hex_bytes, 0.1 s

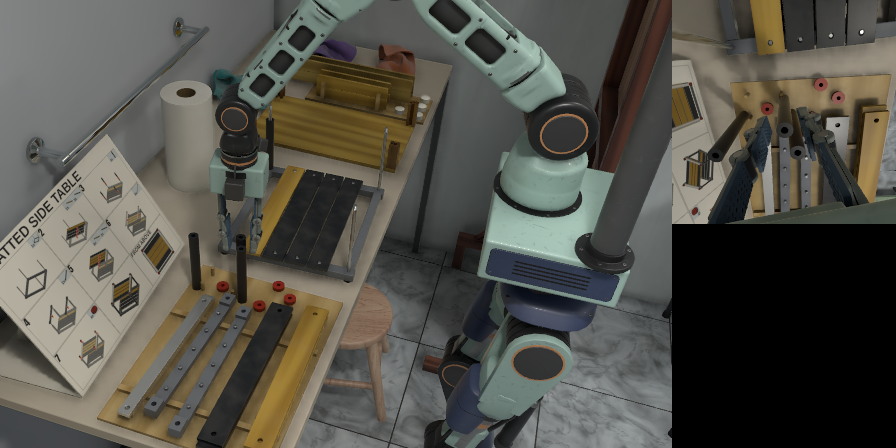R -119 915 1068, 0 100 -1, 100 0 -10, 37. Camera 1049, 4 63 78, 100 -7 0

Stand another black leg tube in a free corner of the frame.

800800800800800800BB4
